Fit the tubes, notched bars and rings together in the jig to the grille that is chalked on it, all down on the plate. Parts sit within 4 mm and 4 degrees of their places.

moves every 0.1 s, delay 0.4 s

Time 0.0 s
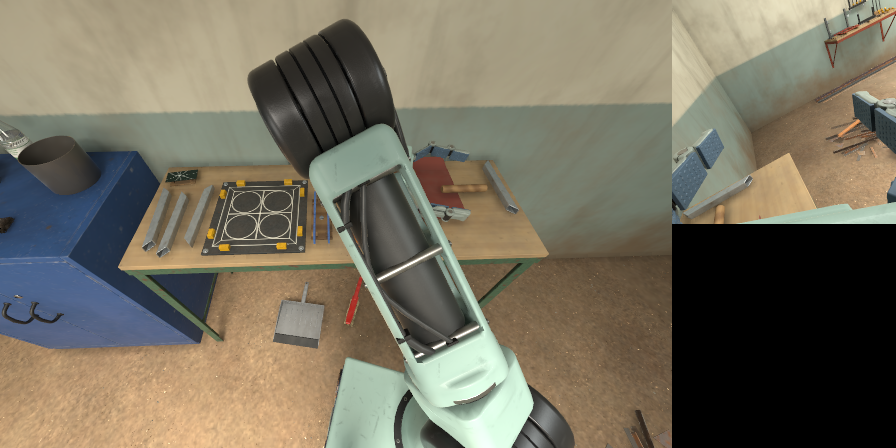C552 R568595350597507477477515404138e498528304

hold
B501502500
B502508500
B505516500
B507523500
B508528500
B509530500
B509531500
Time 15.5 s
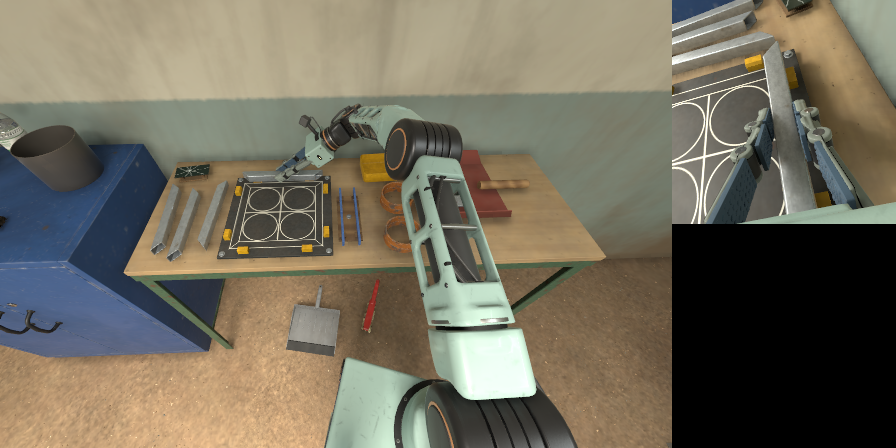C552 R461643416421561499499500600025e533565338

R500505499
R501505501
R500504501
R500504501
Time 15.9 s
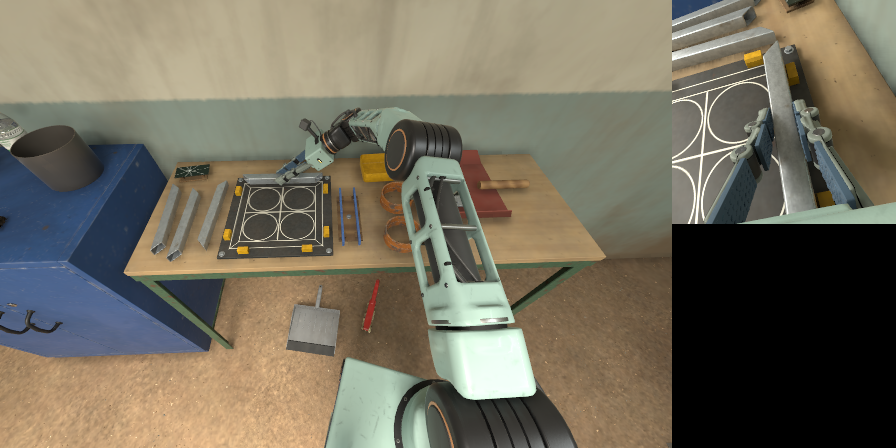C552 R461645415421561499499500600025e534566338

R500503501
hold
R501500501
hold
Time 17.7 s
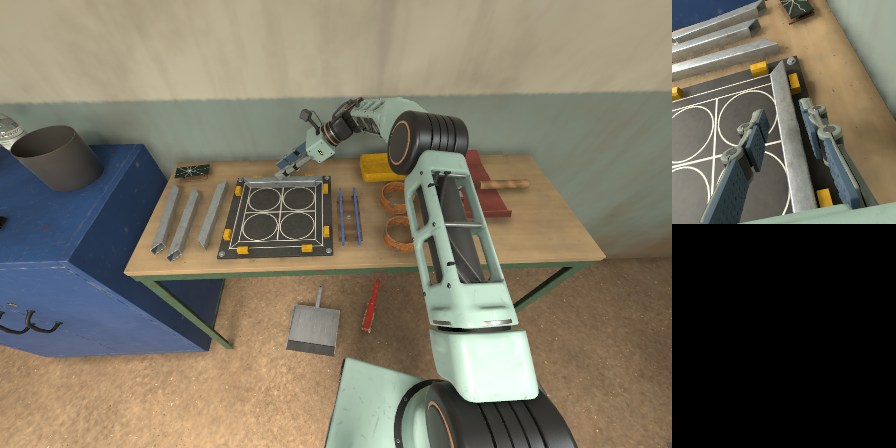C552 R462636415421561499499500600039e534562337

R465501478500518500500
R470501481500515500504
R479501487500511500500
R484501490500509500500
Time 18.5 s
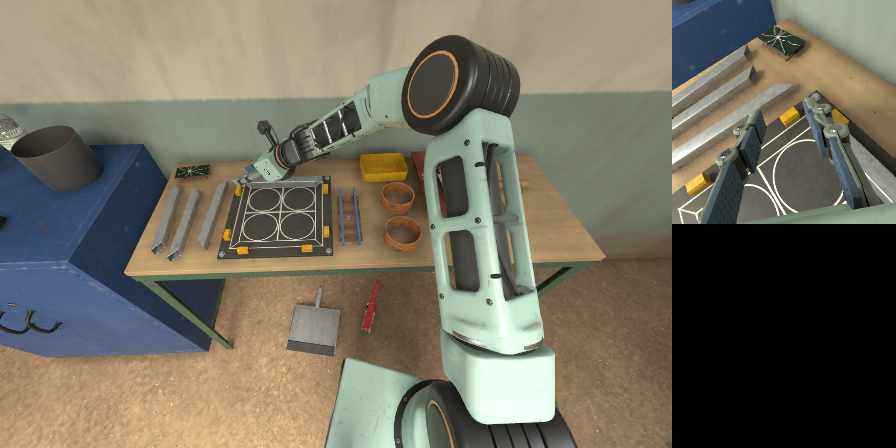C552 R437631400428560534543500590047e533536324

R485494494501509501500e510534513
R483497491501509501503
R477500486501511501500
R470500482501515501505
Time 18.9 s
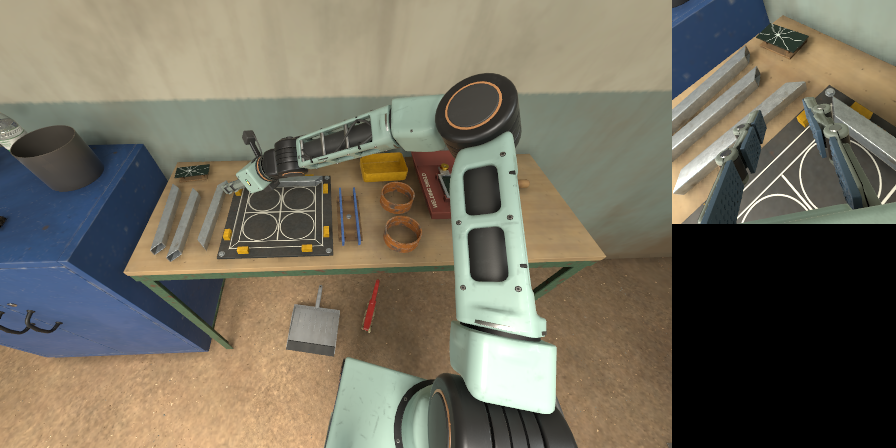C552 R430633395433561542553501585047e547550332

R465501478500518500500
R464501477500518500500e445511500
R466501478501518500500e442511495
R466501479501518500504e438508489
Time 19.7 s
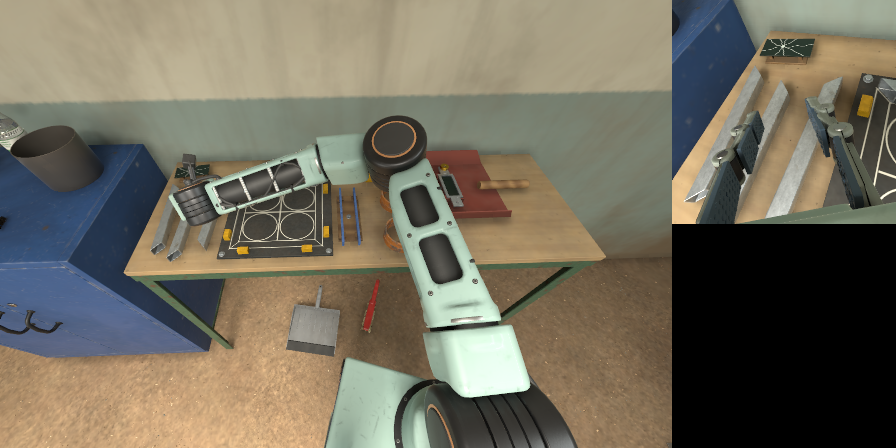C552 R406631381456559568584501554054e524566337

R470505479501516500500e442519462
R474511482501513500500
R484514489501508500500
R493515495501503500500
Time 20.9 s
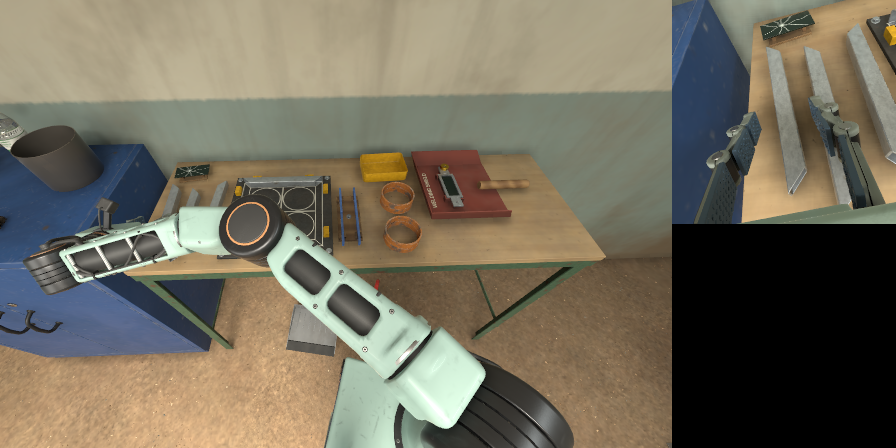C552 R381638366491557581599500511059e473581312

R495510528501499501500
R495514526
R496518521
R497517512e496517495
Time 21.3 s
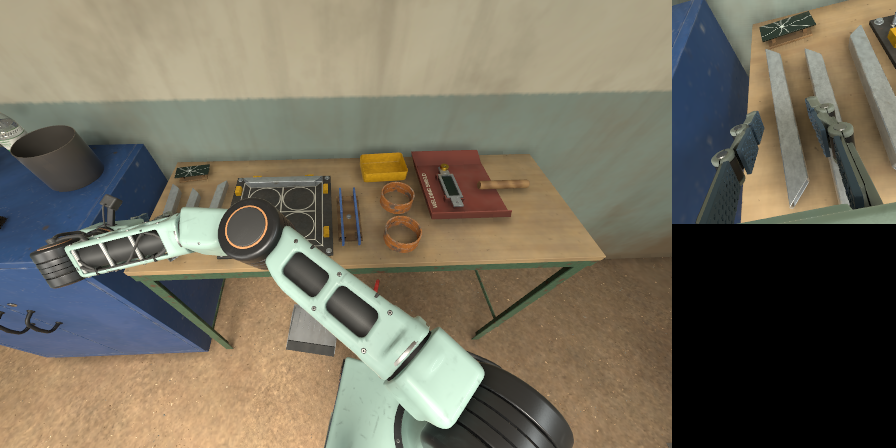C552 R380640371491558581599500511047e472582311

R499514504
R499508500
hold
hold
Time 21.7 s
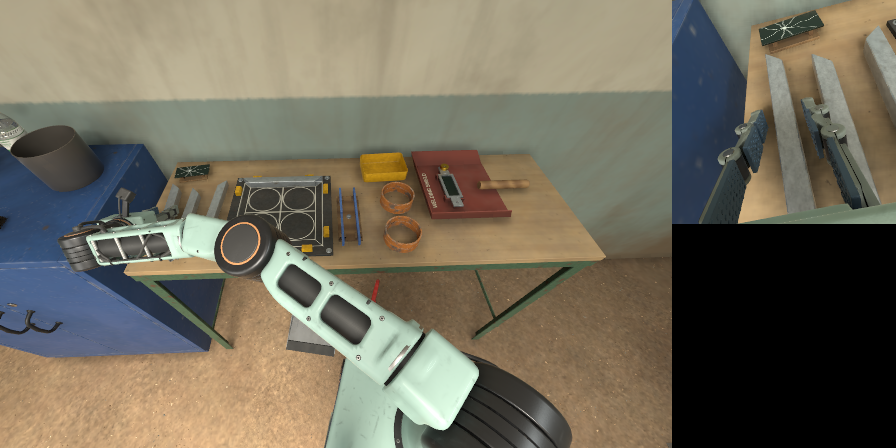C552 R379646381491557582599500511043e470588308

R501500500500500500472
hold
hold
hold
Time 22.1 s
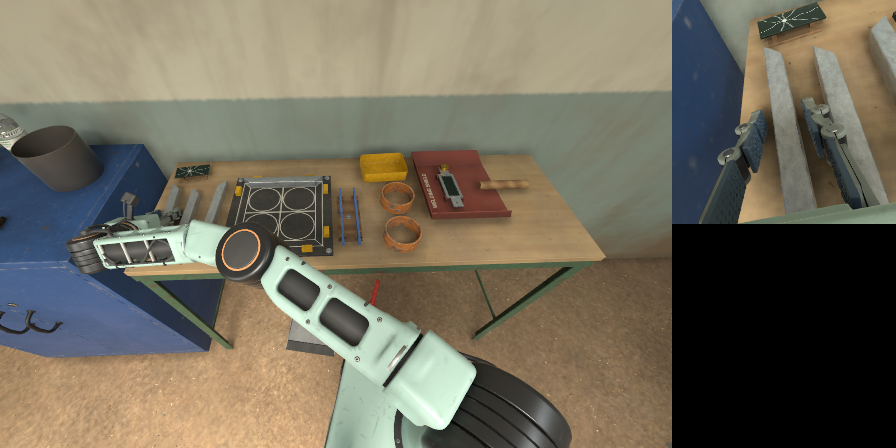C552 R378649381490557582599500512043e469591308

hold
hold
hold
hold
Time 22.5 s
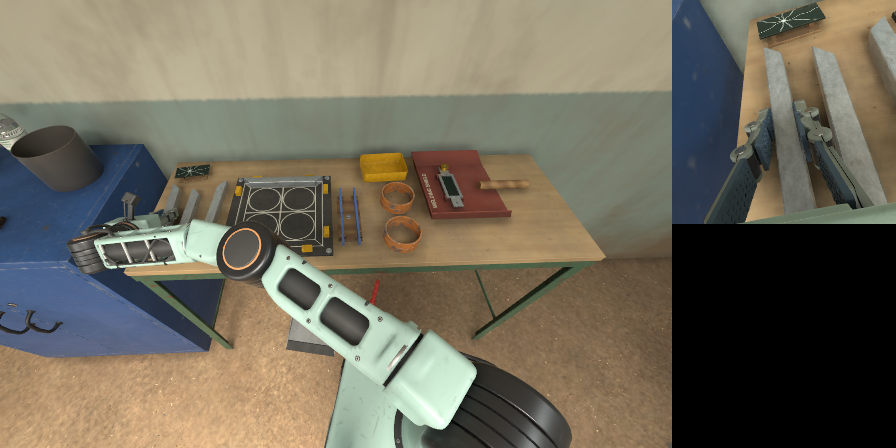C552 R378649382490557582599500512025e469591308

hold
hold
R499501500
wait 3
R500492498
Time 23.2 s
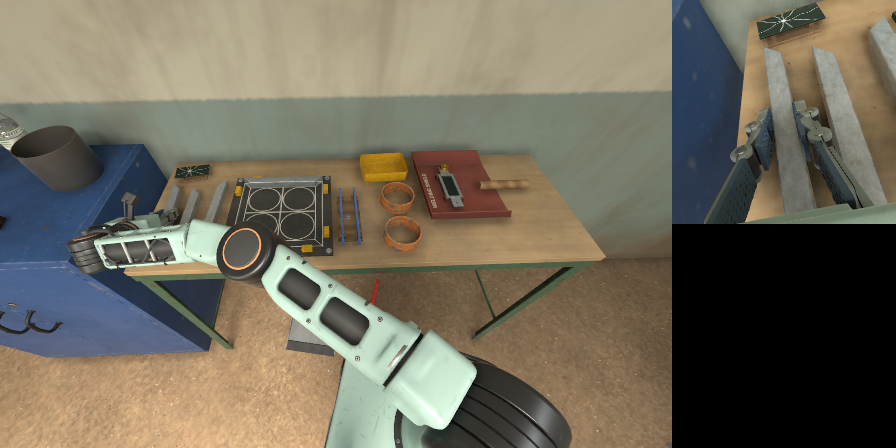C552 R378649382490557582599501512025e469591308

R500481496
R502467492
R505462488500499500500e513475513
R514470489500494500500e529475529
R523483491500489500500e545473539
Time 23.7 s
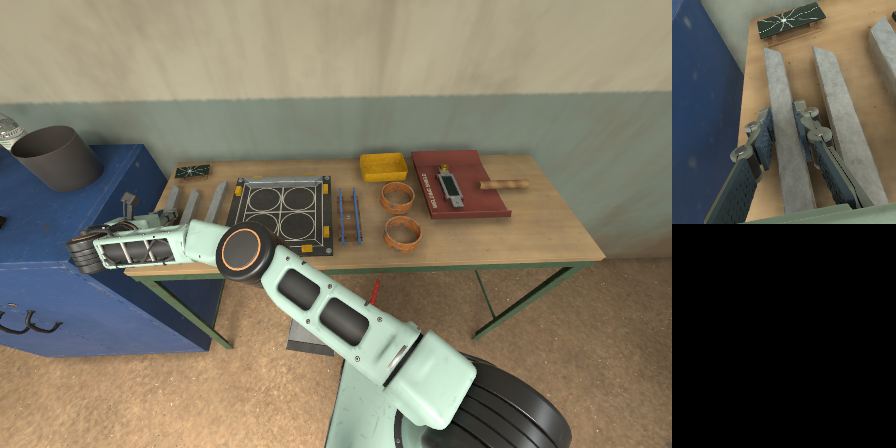C552 R378649381490557582599500512025e469590308

R531491493500485500500e552473540
R533497493499484500500e558478536
R535499493499483500500e558481530
R536499493500482500500e560483525
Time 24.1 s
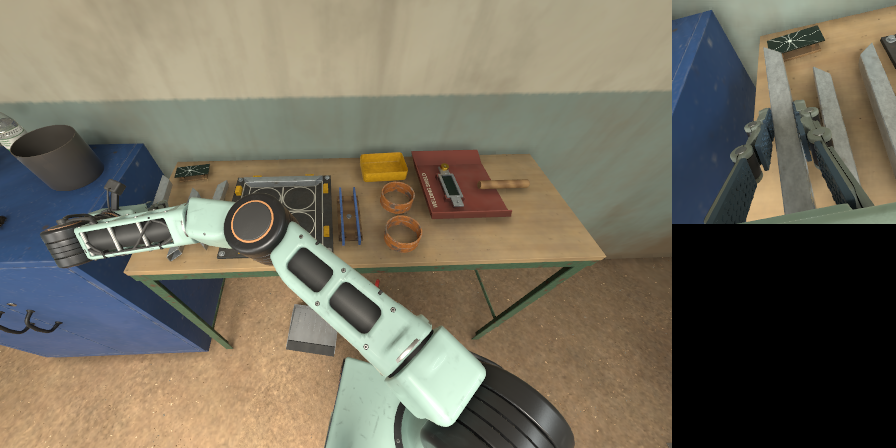C552 R381635376486557581599500516025e477580315

R535499493500482499500e559485519
R536499493499482499500e560486514
R536499493499482500500e561489510
R535499492500483500500
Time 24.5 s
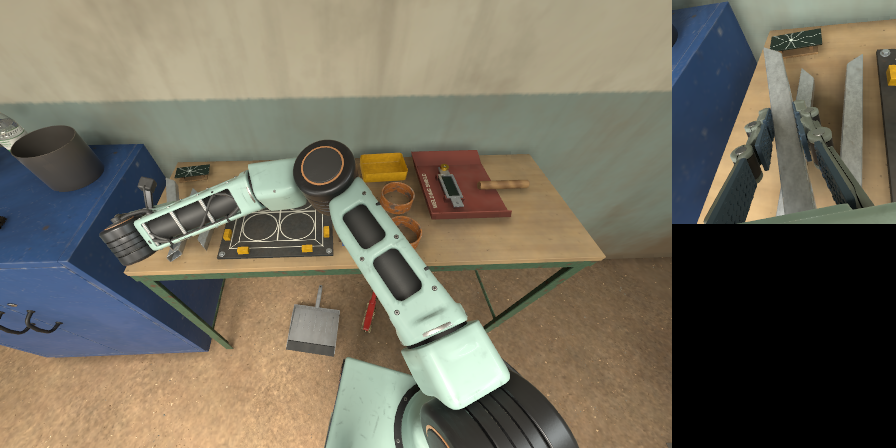C552 R395633372467556575592501540025e502570331

R535499492500482500500
R535499492500482500500
R535498493500482500500e555490492
R535498492500482500500
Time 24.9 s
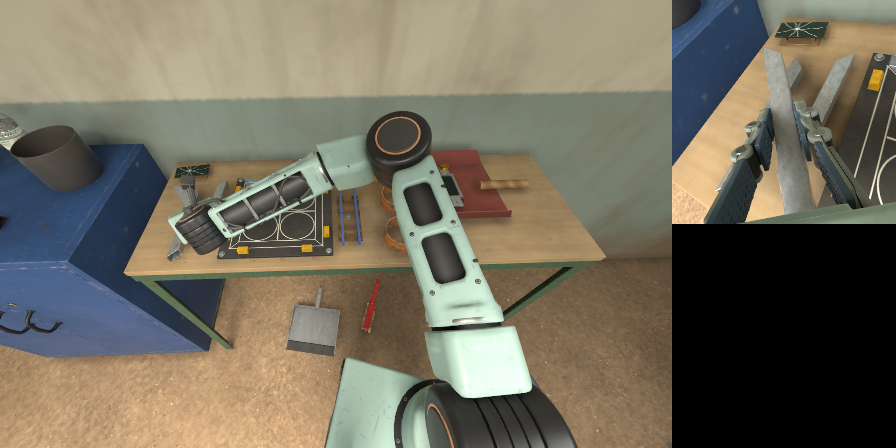C552 R411633369448557563577500564025e528564337

R535498493500482500500
R535499492500483500500
R536500492500483500500
R536499492500482500500
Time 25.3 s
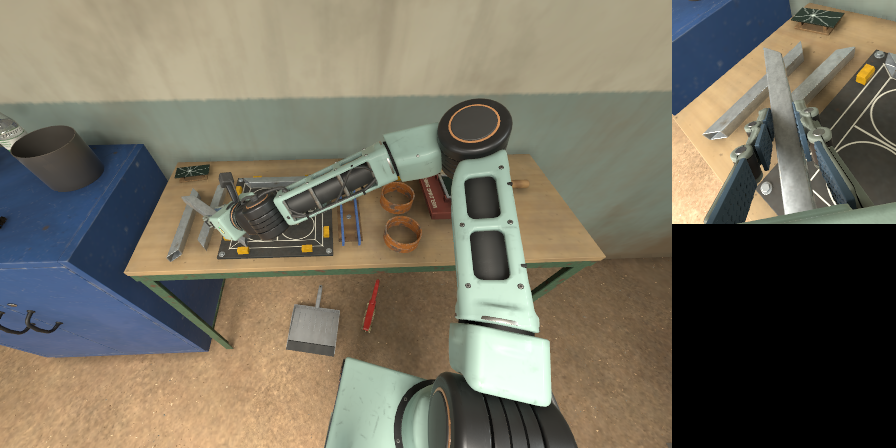C552 R426634365433557547557500582025e553559335

R536499493500482500500
R535499493500482500500e502471481
R533504493501484500500e496477486
R528510495501486500500e493487494
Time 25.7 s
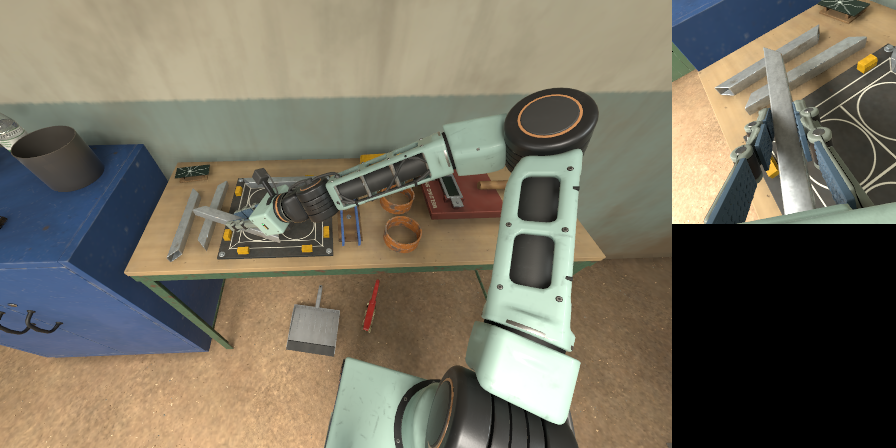C552 R442634361423557527533500594025e570551327

R519515497500491499500e494498502
R508517499500496499500e497507507
R502513500e499508506
Re500504502
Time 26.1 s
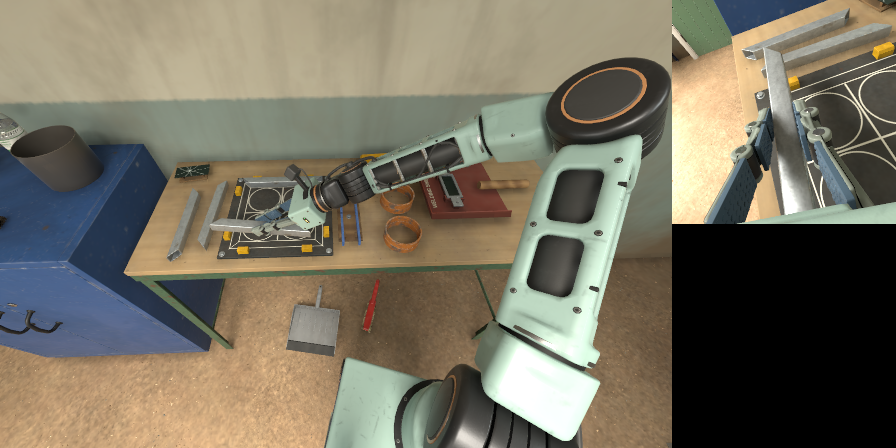C552 R457634357418557505506500600025e574540319

hold
hold
hold
R500501500
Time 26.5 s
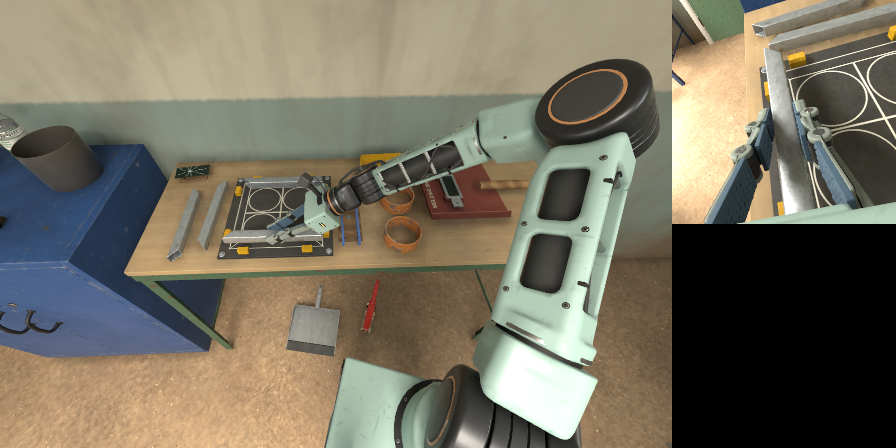C552 R463641356418557498497499600025e573542321

R499503499
R499504499500499501500
R500504499
R501505500
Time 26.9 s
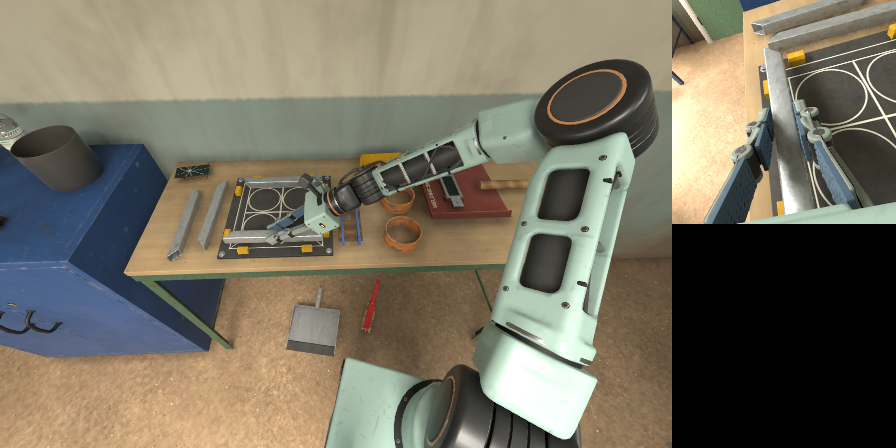C552 R462641356418558498498499600025e573542321

R500504501
R500504502
R500504502
R500504501
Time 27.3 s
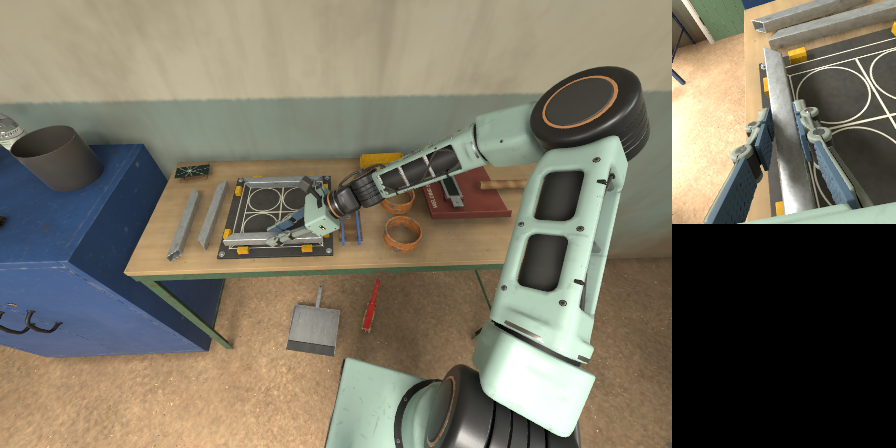C552 R462643355418557498497499600025e573544322

R500505501
R501505500e495499502
R501504500500500499500
R500504499
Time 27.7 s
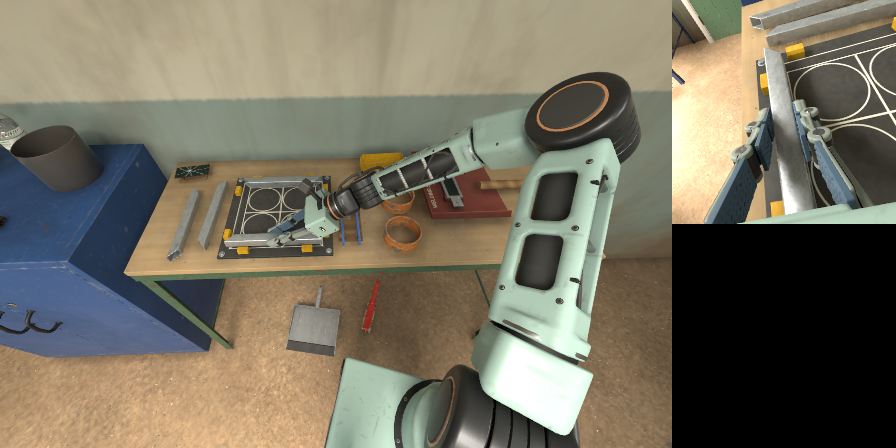C552 R462645356418557498497499600025e573546323

R500505499
hold
R501502499
hold
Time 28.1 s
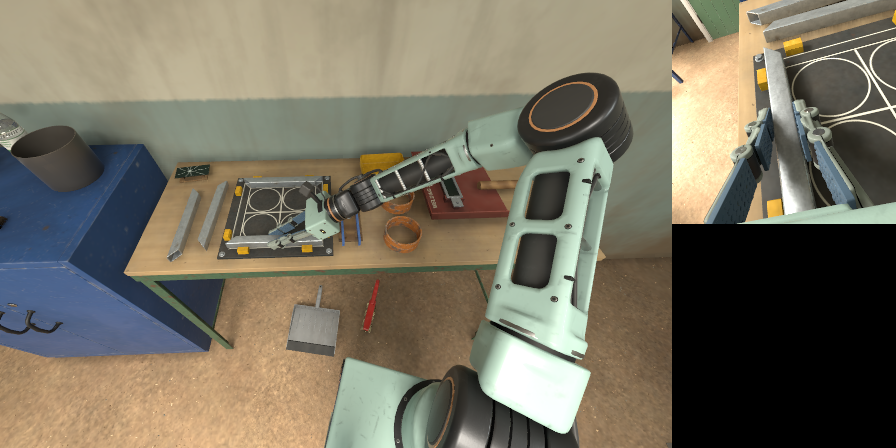C552 R462648356418557498497499600025e572546324

R500500500
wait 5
R501500499500500500515
hold
hold
hold
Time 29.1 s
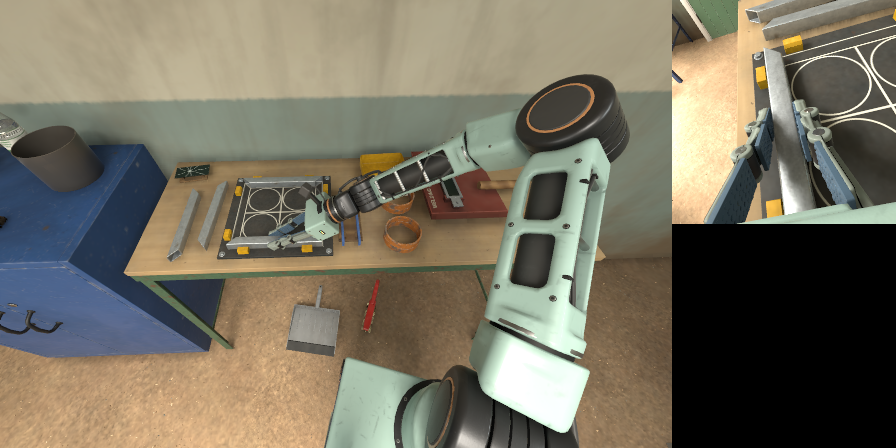C552 R462648356418557498497499600025e571547324

R500498500
R500491500
R500483500500500500507
R503474501
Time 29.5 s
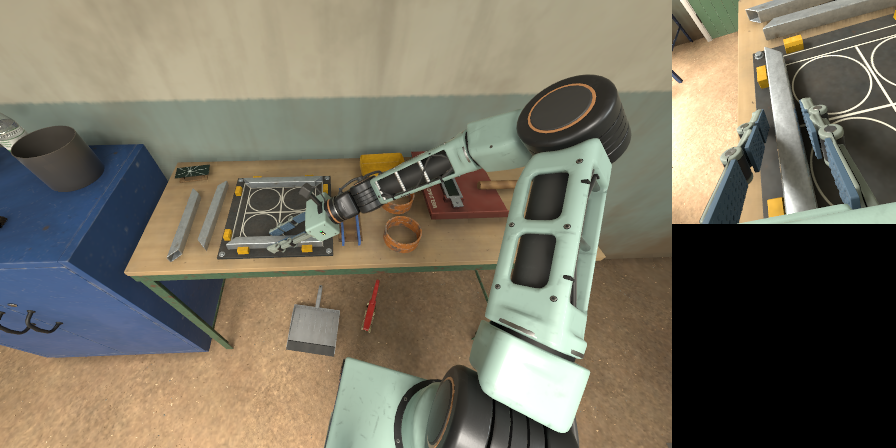C552 R462648356418557498497499600040e572547324

R507467501500500500523
R511461501
R515458501500500501530
R516458501
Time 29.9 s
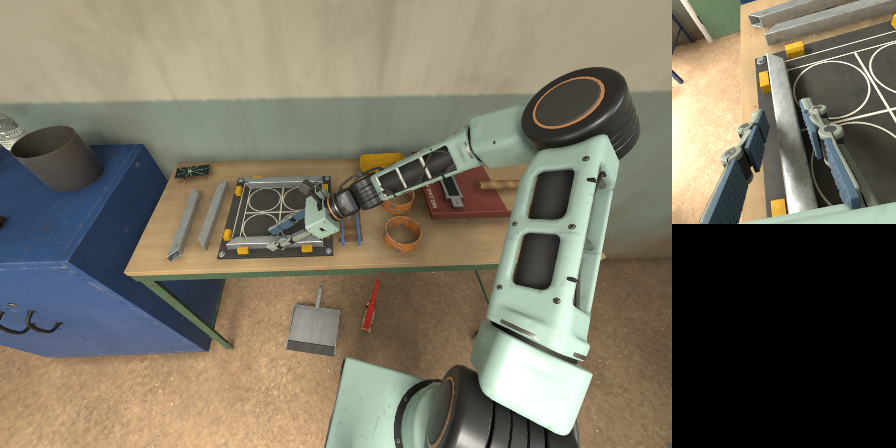C552 R462644356418557498497499600042e571543322

R516459501500499500518
R513463501500499500500
R511469501499500501512
R508479501499500501500
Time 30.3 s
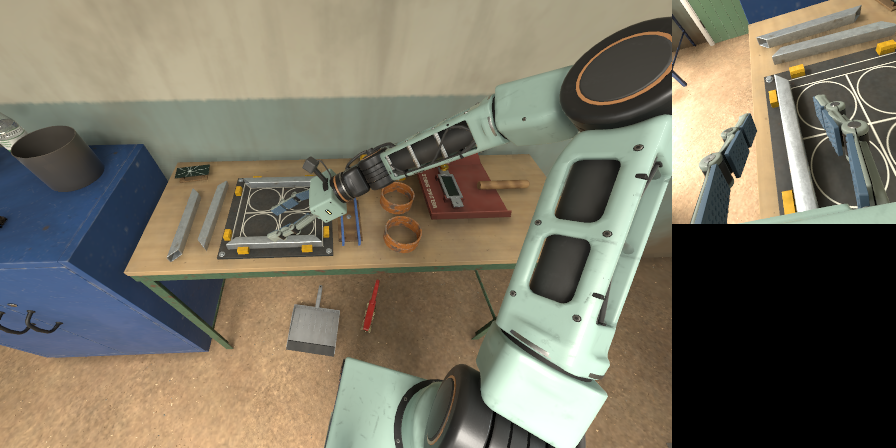C552 R466630356418558498497499600070e570529312

R506486501
hold
hold
hold
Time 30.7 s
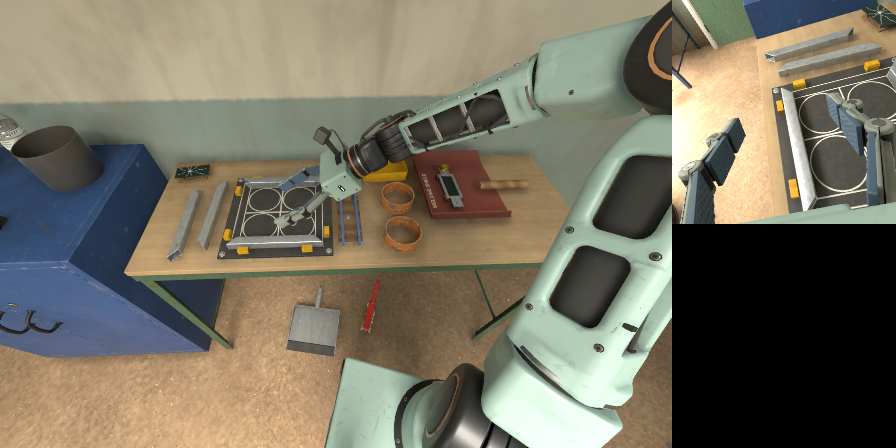C552 R473612356418558498497500600100e568518300

R500500500
B498500500
B489503500
B475508500
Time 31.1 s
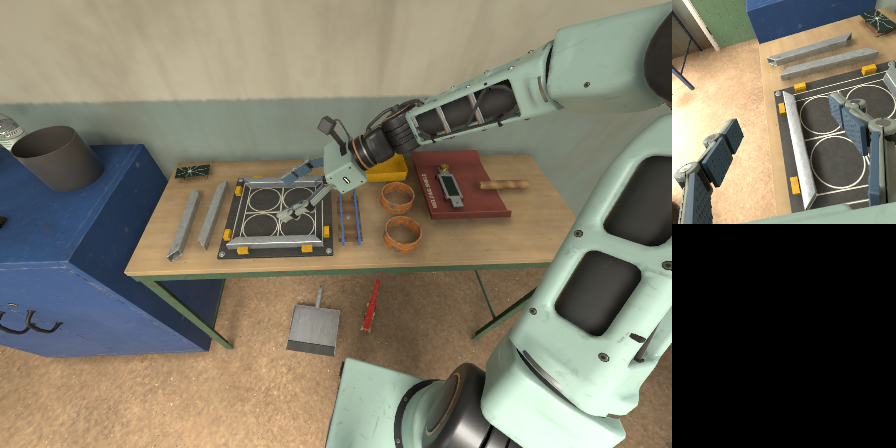C552 R475608356418557498497500600100e567516298

B462511500
B457512501
B461511501
R500500501 B473508500
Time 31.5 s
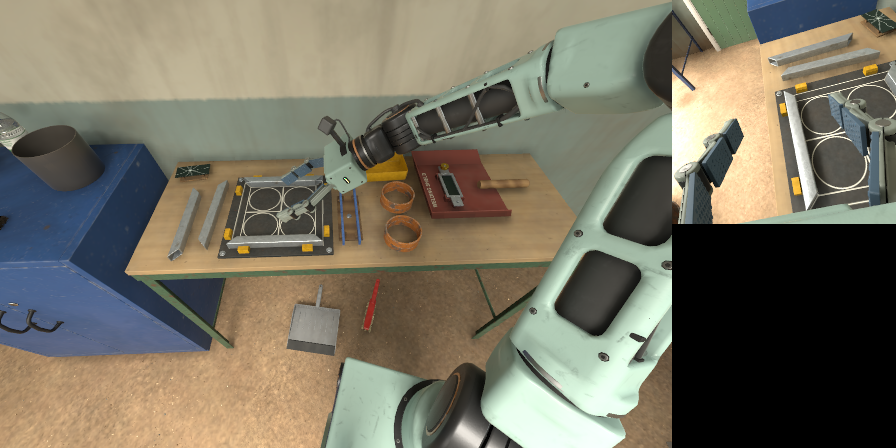C552 R475609356418557498497500600100e567516297

hold
hold
hold
hold
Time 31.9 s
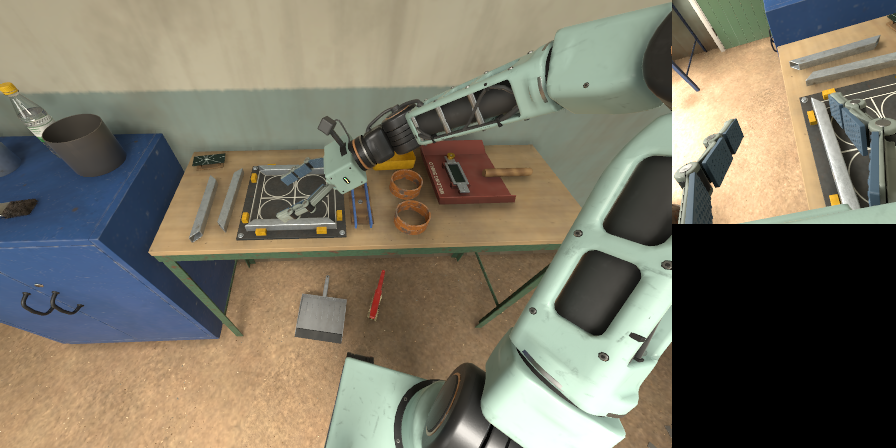C552 R475608356418557498497500600100e567516298

hold
hold
R494502502500503500500
R488503504500507500495
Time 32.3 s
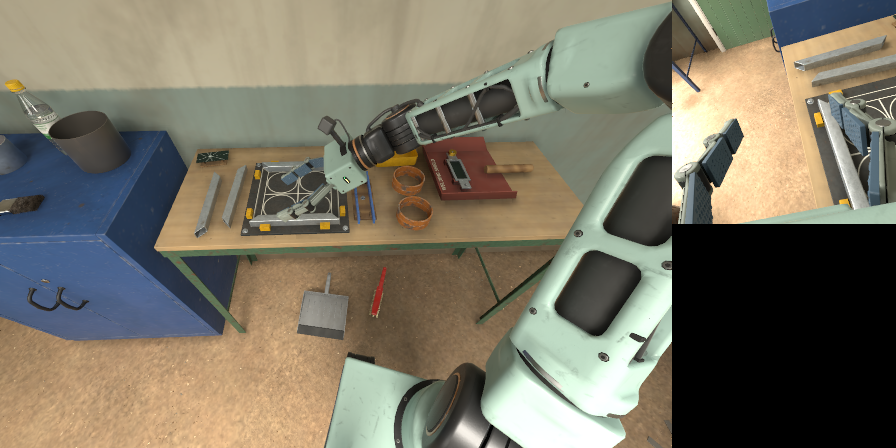C552 R475608356418557498497500600100e567516297

R482506505500511500500
R477507507500515501493
R474508508500517501500
R473509509500518501497
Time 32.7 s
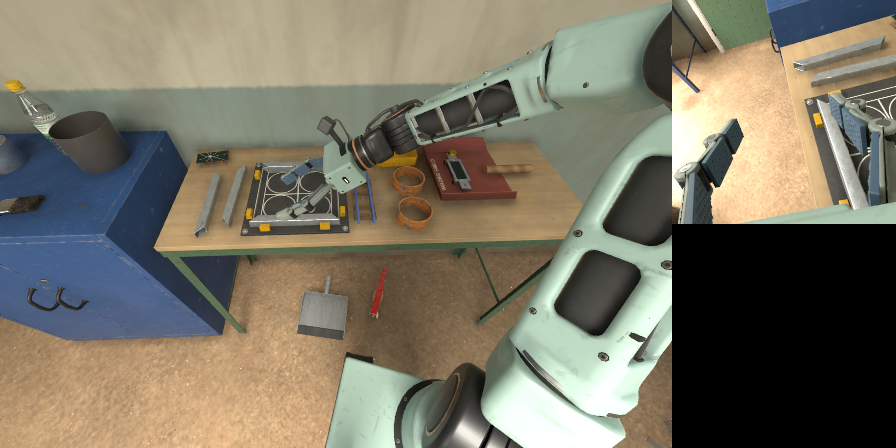C552 R474609357418557499499500600100e567516298

R477509507500515500500
R483508505500512500500
R485507503500511500500e544567538
R483506505499512500496e530575540
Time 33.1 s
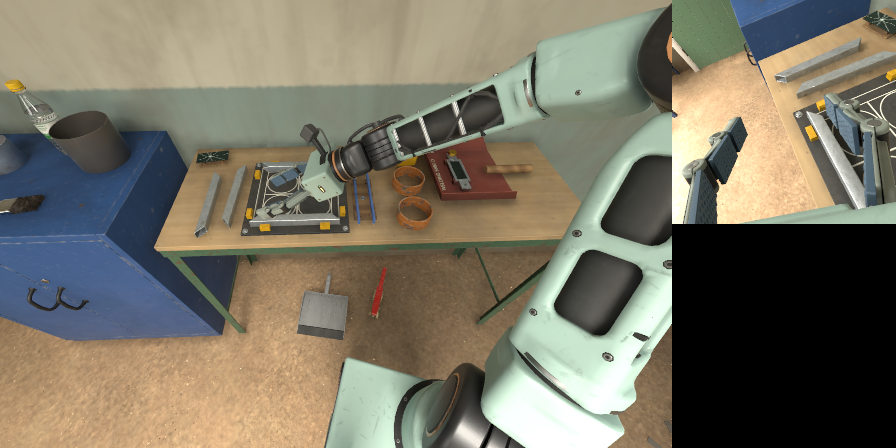C552 R464612360419556516520500598091e567517299

R476506509500516501500e504573542
R473510510501518501497e482558539
R471509510501519501500e464541535
R471509509501519500496e453526529
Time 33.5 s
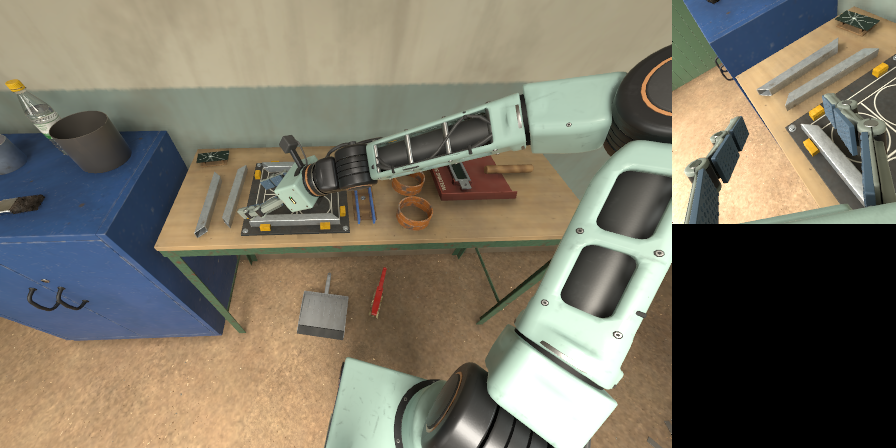C552 R455616362424557532539500592088e581536312

R472510508501519500500e446519524
R472511509501519500496e441513519
R471511509501519500500e438511515
R471510508501518500497e437510509
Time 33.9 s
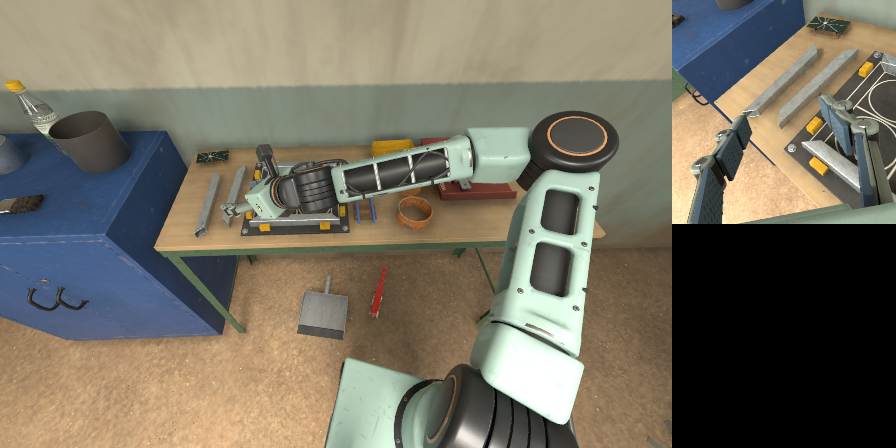C552 R444618367434555550561500580081e575561329

R472510508501518500500e438510504
R472510508501519500496e436510499
R472510508501519500500e436511494
R472509507501518500497e438513489
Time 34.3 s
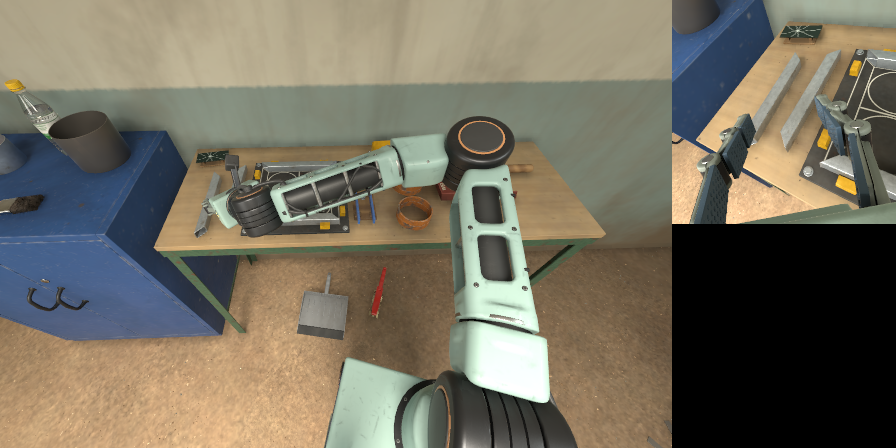C552 R431622371450555568581500559073e551568338

R473510507501518500500e439513484
R474512507501517500500e444515481
R477515507501515500497e451519480
R484519505501510500500
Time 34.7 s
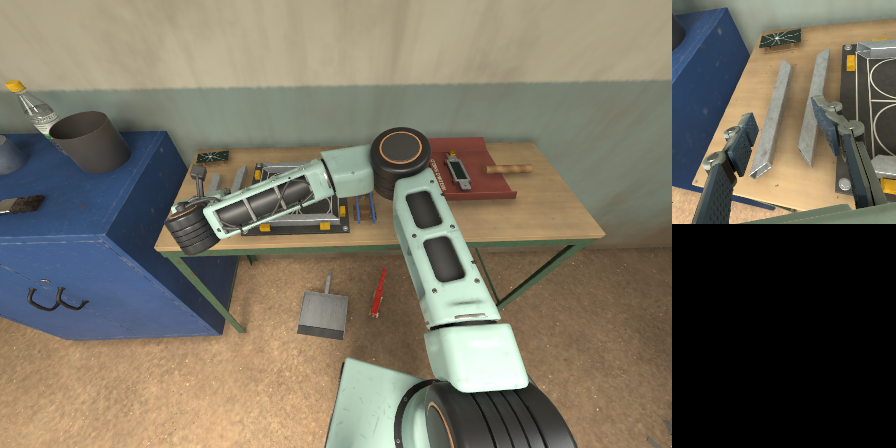C552 R420626375468554578593501537065e523573338

R492519502501505500500
R498513501
R500506501
hold
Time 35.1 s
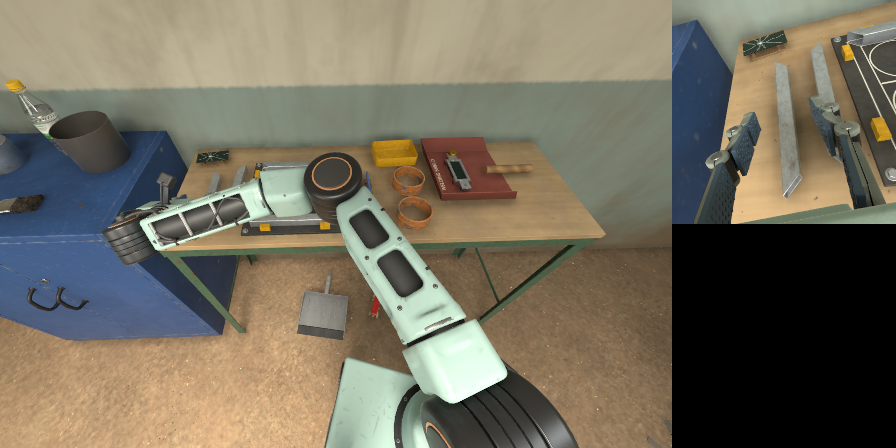C552 R408632379493553584600500509059e498580331

hold
hold
hold
hold
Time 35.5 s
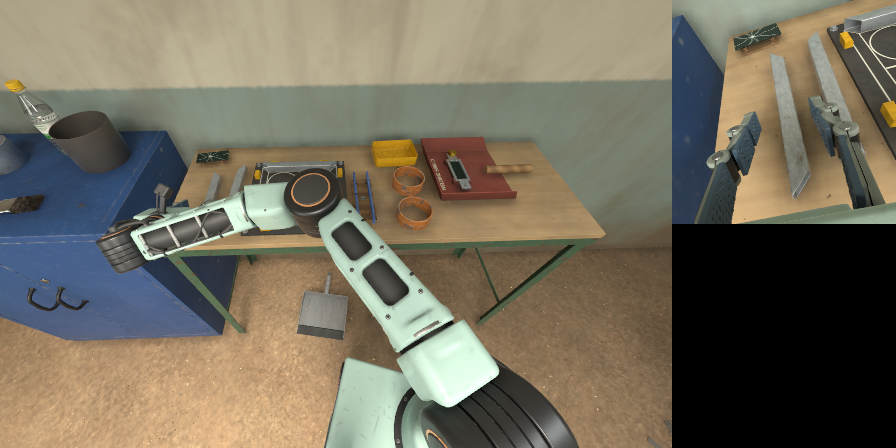C552 R406638379497552585600500504059e493583328

R499500501
hold
R500500500
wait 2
R500503507500500500484
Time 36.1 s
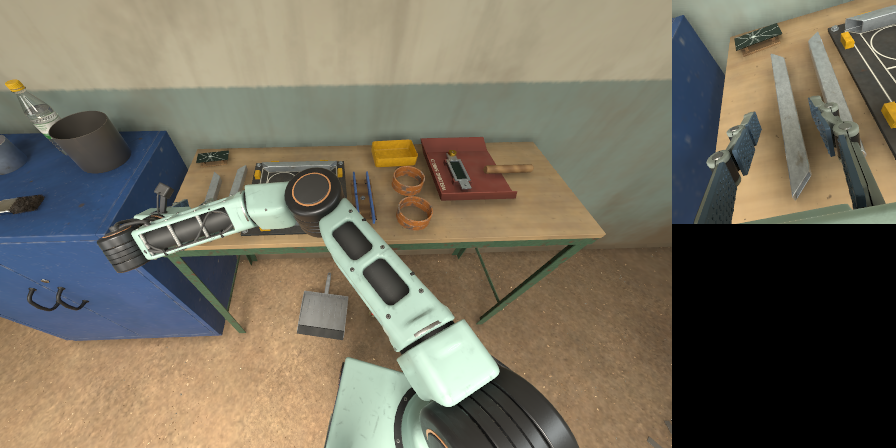C552 R405638380496552585600500504059e493583328

R499506515
R499510524e502509501
R499512527e501513501
R500516525
R499518519
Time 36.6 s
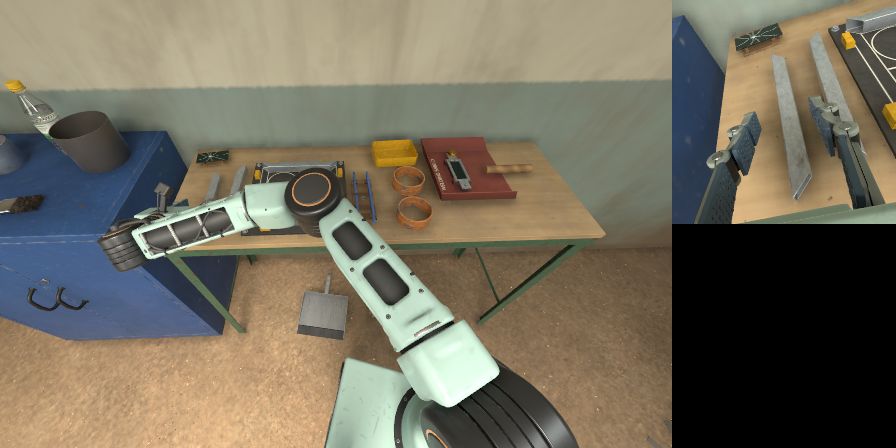C552 R405638381496552585600500504058e493583328

R500518511
R500515504
R500507501e498499499
hold
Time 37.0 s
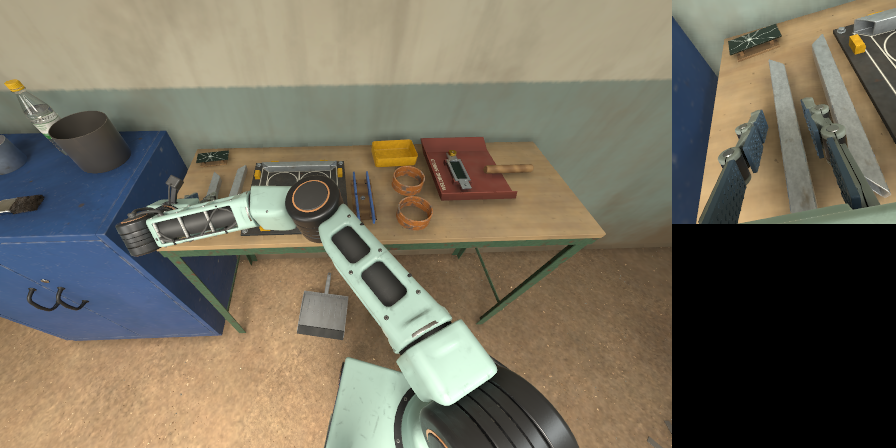C552 R405643392497553585600500504043e493588328

R500500500
R500501500500500500472
hold
hold
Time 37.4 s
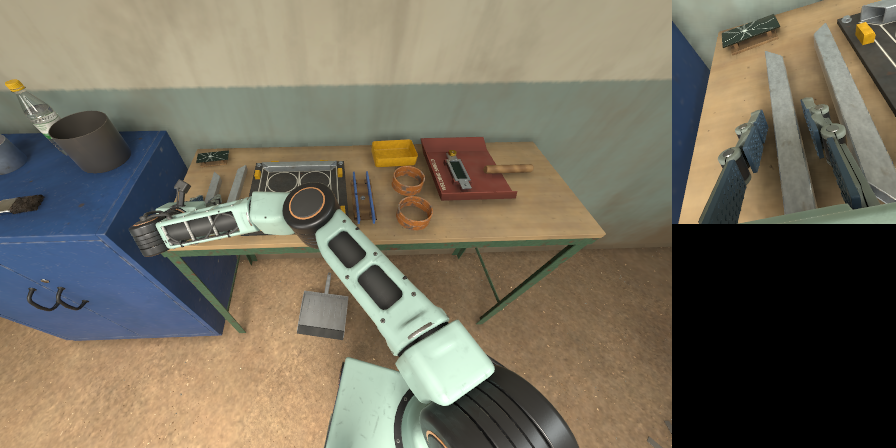C552 R405650395496553585600500504043e491590327

hold
hold
hold
hold
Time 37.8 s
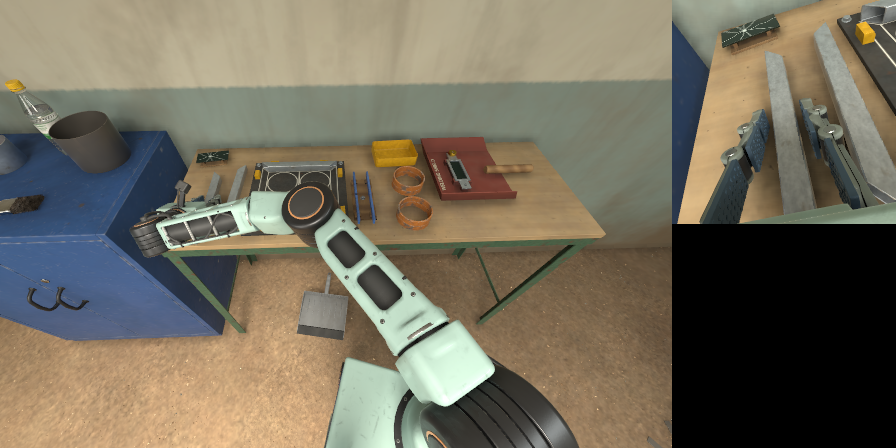C552 R405650395496552585600500504034e491590327

hold
R500491499
R500481496
R501468492e506483503
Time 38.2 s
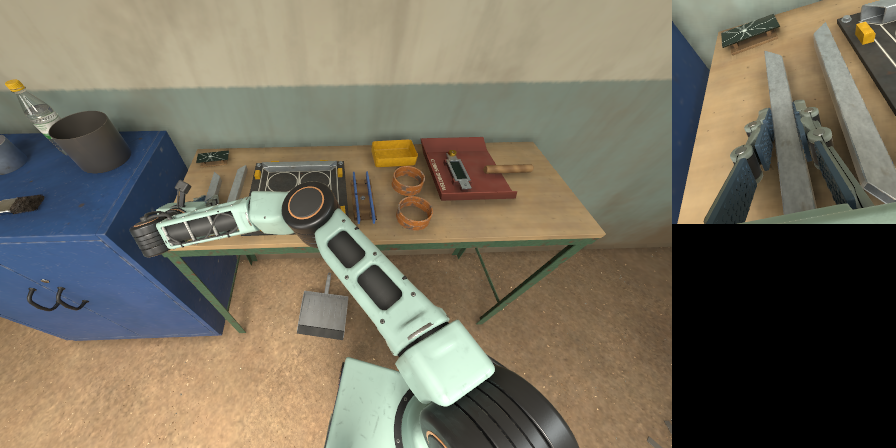C552 R405650395496552585600500504025e491590327

R505464490e510481505
R519470498e519480510
R534480507e532483516
R544490514500501500500e540488518
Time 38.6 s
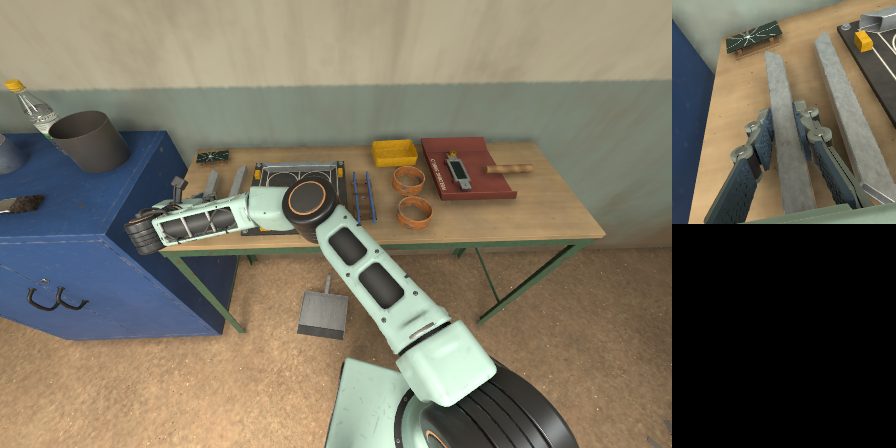C552 R405644393496553585600500504025e492587328

R546496516e541490516
R546499517500502500500e541492513
R545500517e541496511
R539507514
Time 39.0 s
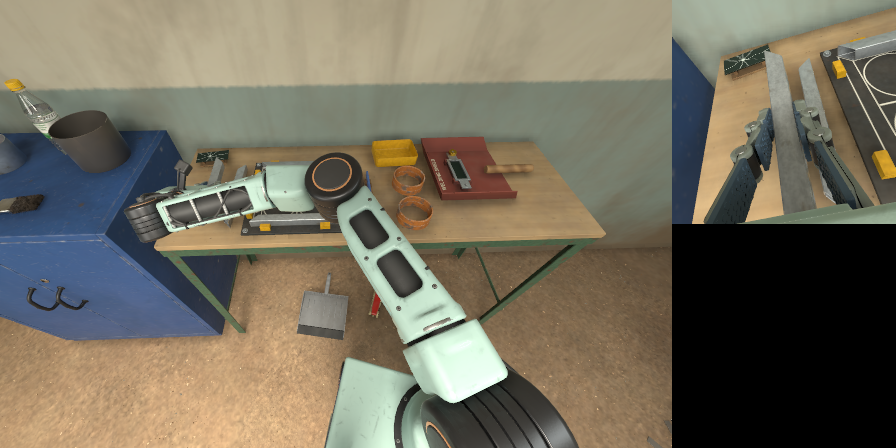C552 R416633393496552585600500504025e501579332

R531513511
R517516507
R506515502
R501509500
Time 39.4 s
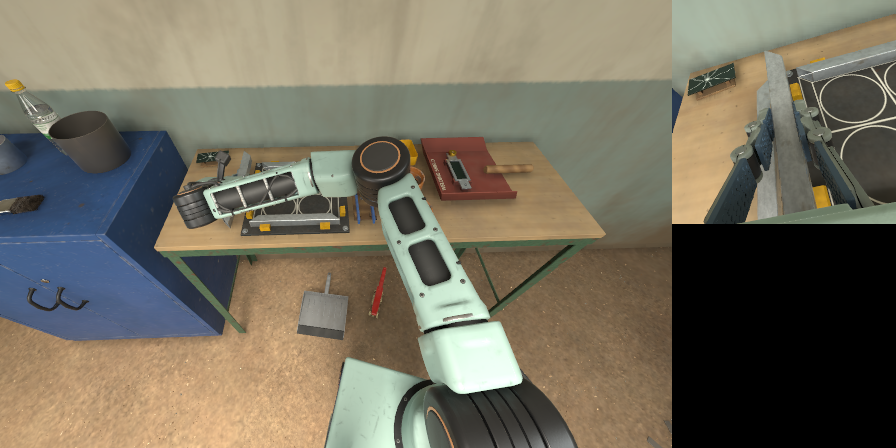C552 R436633400497552585600501503025e520576338

hold
hold
R501500500
R501501501
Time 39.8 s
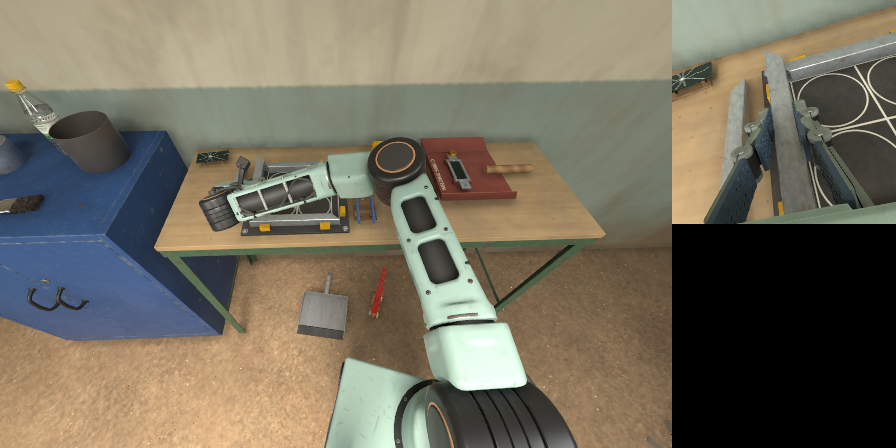C552 R442640402498552585600500503025e527577339

R500503501e499507501
R500504501e498508501
R500505501e498504500
R500505500501500500500
R501504499
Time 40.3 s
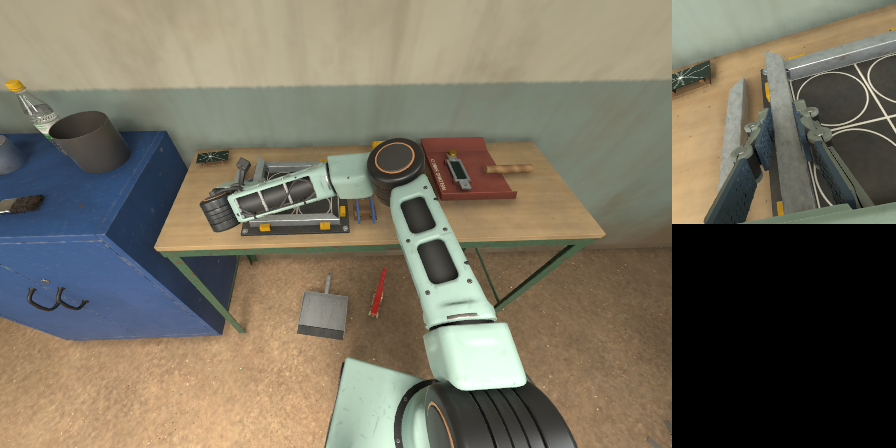C552 R442641403498552585600500502025e527578339

R502504499
R503504500
R502504500
R501504500
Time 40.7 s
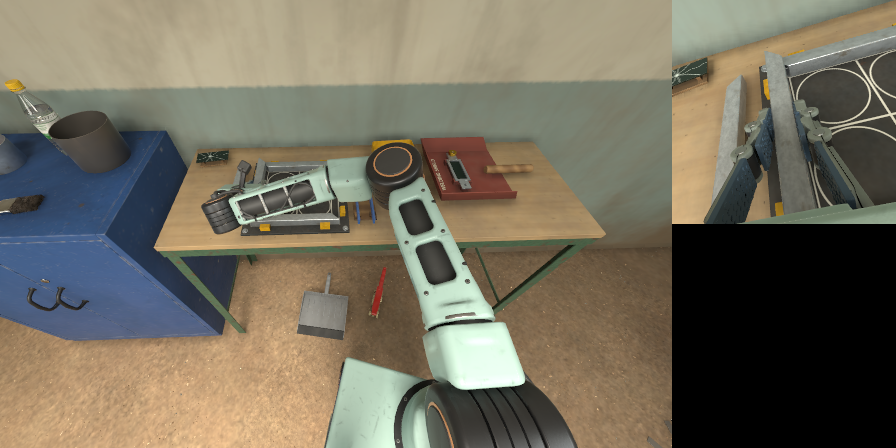C552 R442643403498552585600500502025e526580340

R500505500
R499505500
R499505500
R500504499
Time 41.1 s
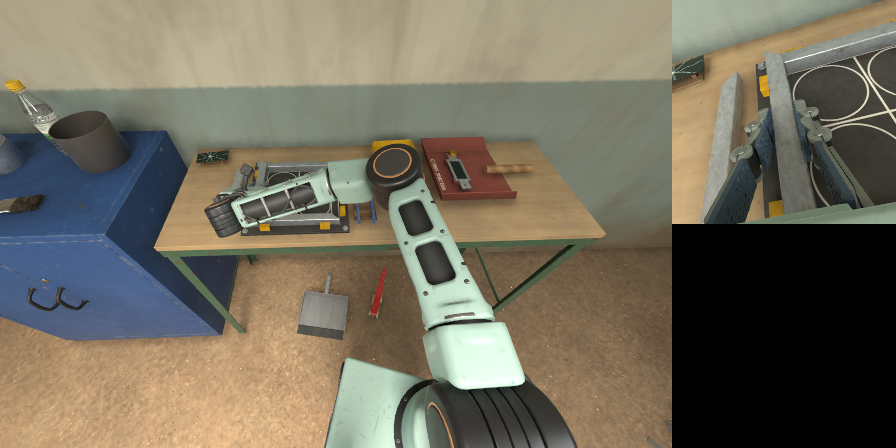C552 R443645403498552585600500502025e527581340

R500502499
hold
hold
R499501499
